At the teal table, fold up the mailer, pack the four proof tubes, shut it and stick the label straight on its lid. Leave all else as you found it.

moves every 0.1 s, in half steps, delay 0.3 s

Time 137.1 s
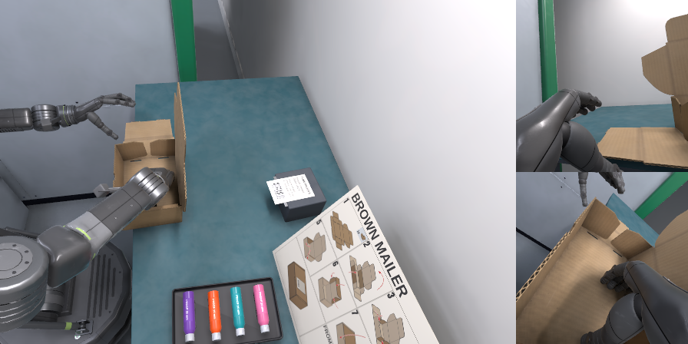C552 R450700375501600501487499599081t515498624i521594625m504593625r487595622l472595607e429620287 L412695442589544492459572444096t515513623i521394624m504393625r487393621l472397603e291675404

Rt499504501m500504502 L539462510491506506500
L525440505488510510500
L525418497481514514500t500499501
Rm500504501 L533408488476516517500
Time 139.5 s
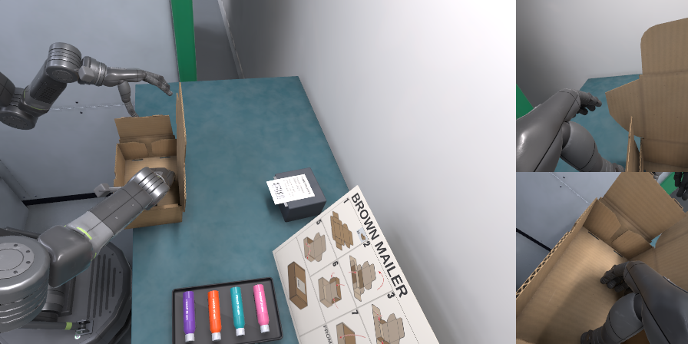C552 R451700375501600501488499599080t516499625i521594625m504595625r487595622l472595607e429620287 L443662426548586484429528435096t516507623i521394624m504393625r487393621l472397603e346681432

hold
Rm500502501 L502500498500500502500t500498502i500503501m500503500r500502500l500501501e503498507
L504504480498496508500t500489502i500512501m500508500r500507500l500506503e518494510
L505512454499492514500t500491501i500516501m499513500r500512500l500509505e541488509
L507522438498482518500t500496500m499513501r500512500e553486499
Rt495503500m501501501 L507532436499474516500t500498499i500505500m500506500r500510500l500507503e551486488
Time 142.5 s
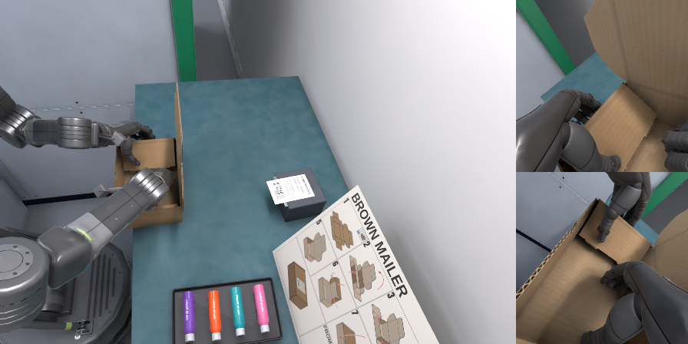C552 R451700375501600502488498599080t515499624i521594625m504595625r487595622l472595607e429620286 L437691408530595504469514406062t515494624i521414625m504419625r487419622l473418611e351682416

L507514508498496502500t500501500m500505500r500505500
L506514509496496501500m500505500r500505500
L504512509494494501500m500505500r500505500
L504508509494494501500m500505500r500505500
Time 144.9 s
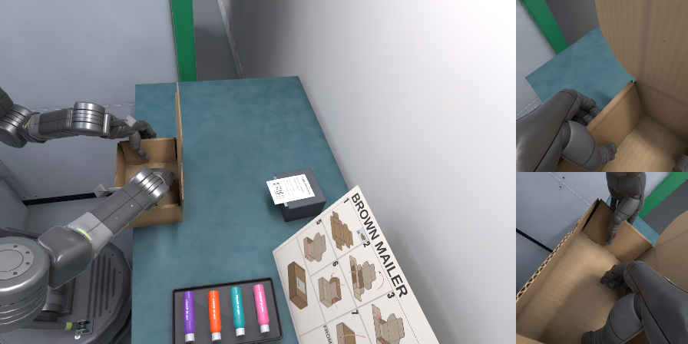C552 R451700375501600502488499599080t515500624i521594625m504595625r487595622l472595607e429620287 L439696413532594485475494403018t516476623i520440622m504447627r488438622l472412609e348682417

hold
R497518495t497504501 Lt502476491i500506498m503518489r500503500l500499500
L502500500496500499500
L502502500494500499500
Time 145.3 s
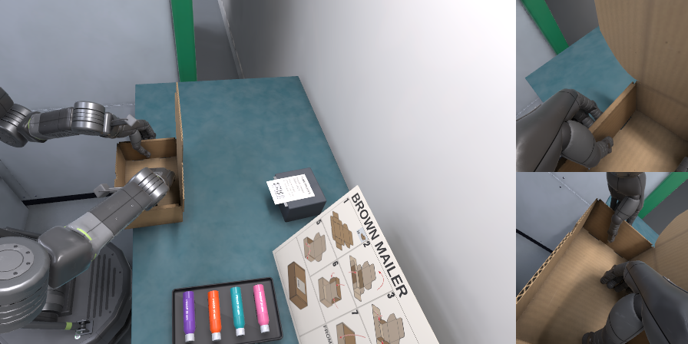C552 R451700375501600502488498599080t514499624i521594625m504594625r487595622l472595607e429620286 L439696413531594485475494404005t516467622i520444621m503451626r488450622l472413610e348682417

Rt498504500 L502502500490500498500t502475490i500507498m503518488
Rm501499501 L502502500490500498500
L502502502488500498500
L502502500488500500500e498500512
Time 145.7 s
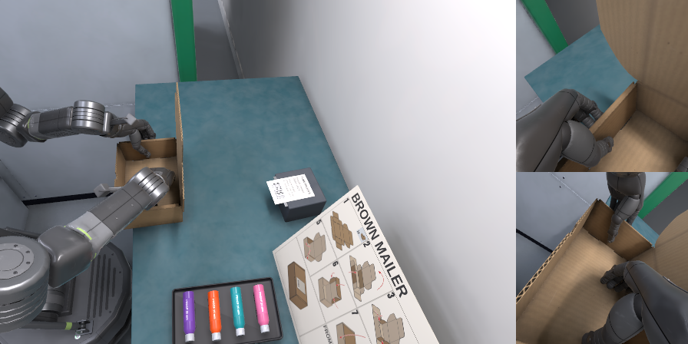C552 R451700375501600502488499599080t514499625i521594625m504594625r487595622l472595607e429620287 L439696413532593484474492404005t516468623i521444622m503451626r488452622l472412610e348683417

L502502500490500500500m503519487
Rt499505501
hold
Rm500499501
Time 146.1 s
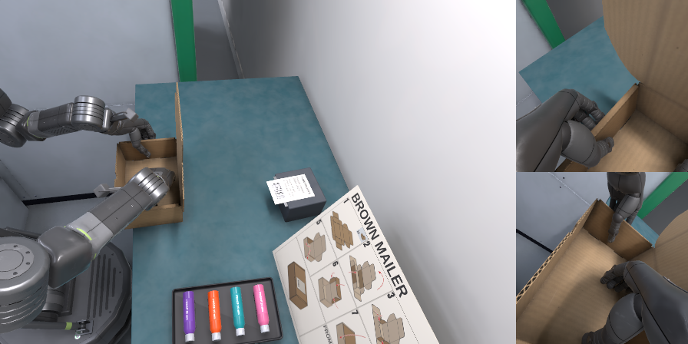C552 R451700375501600502488498599080t514499624i521594625m504594625r487595622l472595607e429620286 L439696414533592478475486404005t516468623i521445622m503451626r488453622l472412610e347683418

hold
Rt500504500i500497500m500497501r500499500l500498501 Lt501480493i499505498m502514492
R497516495t501507500i500495500m500495500r500493500l500496502 L502500500t500492498i500502500m501507497
R497512495t501510500i500494500r500490500 L502498500t500501500i500499500m500499500
R497508495t501506500i500494500r500496500l500496501 Lt500501500r500498500l500499500
R497502495t501506500i500495500r500496500l500495501 L502498500t500501500i500498500m500498500r500497500l500498499
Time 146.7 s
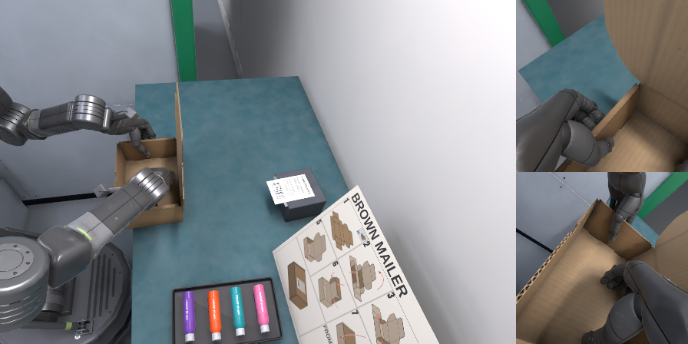C552 R451700375501600502487498599079t514499624i521593625m504594625r487595622l472594607e429620287 L439696414533592477475485404005t516468623i520445622m503451626r488453622l472412610e347683418

R496500497t501506500m500495500 Lt500501500i500498500m500498500r500496500l500497499
R498492498t501506500m500495500 L500492500500502500500t500504500i500494501m500493500r500494500l500494498
R497456495m500495500 L503464496514504503500t499512500i500483502m500483498r500486501l499489496
R498416489500502500500t500502500i500499500m500500501e503442476 L510434492531506508500t499517501i500478503m501476499r499473501l499487494e560482506
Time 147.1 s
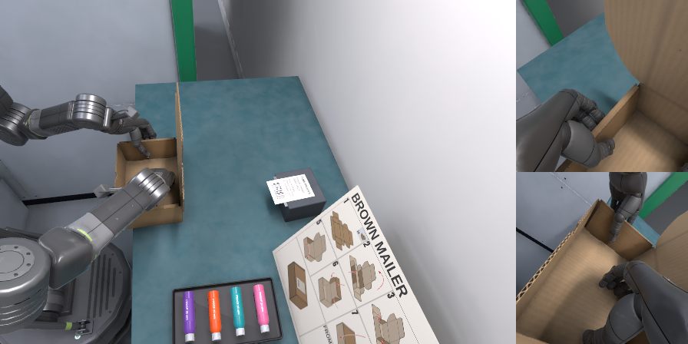C552 R451700375501600501487499599069t514504624i521585625m504591625r487587622l472588609e429620286 L439696414533591476475484405010t516471623i521443622m503449626r488451622l472412610e347683418

R499392487t500512500i500493500m500497500 L513416488541506510500t499518501i500477502m501477500r499473501l500490495e578474508
R497396483498506502500t500501500i500499500 L513418488543508511500m501484501r500483499
R497418483502518500500i500501500 L506436491537518508500t500504500i500494500m500491500r501490499
R500446482508532500500t500495500 L503456495528530504500t500499500i501500500
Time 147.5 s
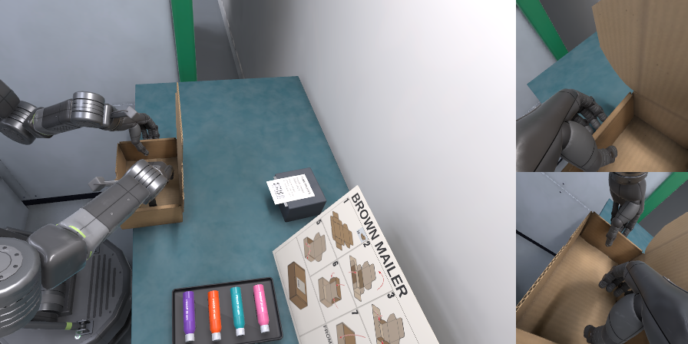C552 R451689373501600501488499599062t515509624i521584625m504588626r487585622l472587609e429614283 L440688413529595488472496404044t515485624i521423625m504428625r487430623l471400605e353681419

R500472480513542497500 L498474500520538502500i500502500
R500484480513548497500 L496482499514542501500t500499500
R498490481513548497500e483482464 L496488501512540500500
R497492485515546499500e479526455 L496490501510540500500l501501501e488498526
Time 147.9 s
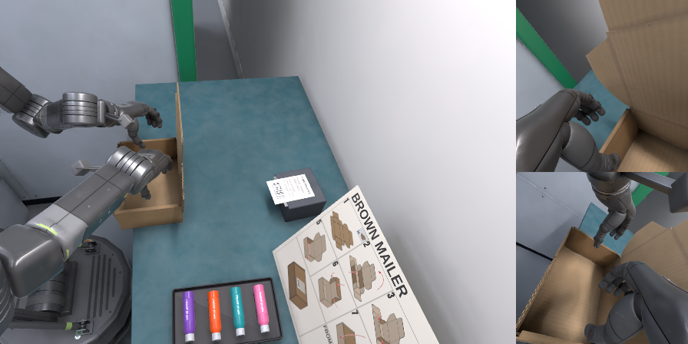C552 R451675370501600504503496600059t515510624i521584625m504584625r487585622l472587609e428603276 L442676412525597507458517411061t515491624i521414625m504416626r488416622l471396602e363677422

R497494485515548497500e472564447 L498492502511540498500l501502501e483496554
R500496482515550495500 L498492500511544496500l500503502
R504494480514554491500 L498492502513546495500l500503502
R506496483515556487500 L500494500513550495500l500503502
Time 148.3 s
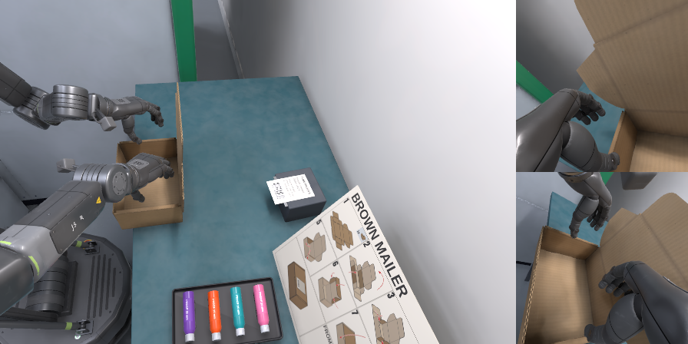C552 R451673366506599513535486593059t515510624i521584625m504584625r487585622l472587609e424600267 L442674412526596508434524428060t515491624i521416625m504416625r488415622l472397603e361677430

R505498487513556484500 L502498500512550492500l500503502
R504500489514554482500 L504498501512550490500l500503502
R506502489514554482500 L504500501513550488500l500503502e466470577
R506502489514556482500 L506500499513552488500l500504502
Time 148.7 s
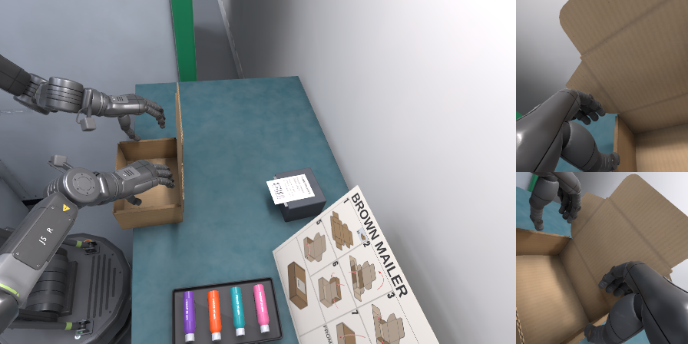C552 R452673362518597519565474572059t515510624i521584625m504584625r487585622l472587609e418615259 L442673412532594508416532456060t515491624i521416625m504416625r488415622l472401605e356675442

R504502491511548486500e503546533 L504500501508544489500l500503501
R501500496506528491500 L502498500503526495500l500503501
Ll501503501
Ll500504501
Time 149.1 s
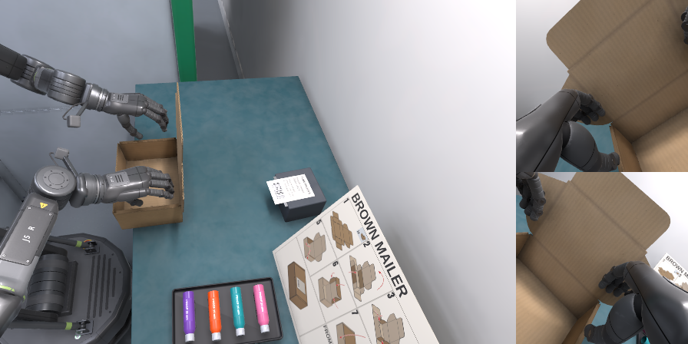C552 R454673360534592518581462544059t515510624i521584625m504584625r487585622l472587609e415629261 L444673411540592504409540486060t515491624i521416625m504416625r488415622l472405607e350669457

Ll500504501
Ll500504501
hold
L498498502
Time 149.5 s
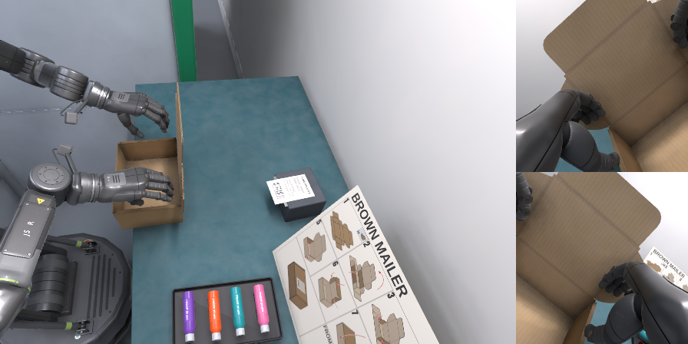C552 R455673359540590516584457533059t515510624i521584625m504584625r487585622l472587609e416632264 L444673411542591501409542498060t515490624i521416625m504416625r488415622l472410609e348667462

R498500500
hold
R498500500 L498498500
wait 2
R498518500 L500518500502502500500
R498536498500502500500 L502536500
R498544498 L500544498
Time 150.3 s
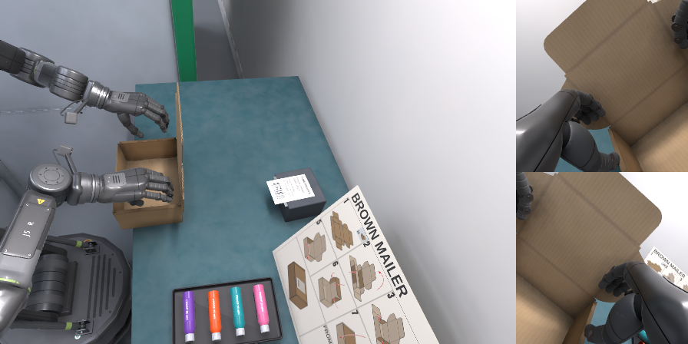C552 R455673359539591516584457533059t515510624i521584625m504584625r487585622l472587609e416632264 L444673411542591501409542497060t515490624i521416625m504416625r488415622l472413609e348667462

R498538498 L500536498
R502536498t500496501 L502534500t500503500
Rt500492501 L507530504t501507501
Rt501488501 Lt501510501
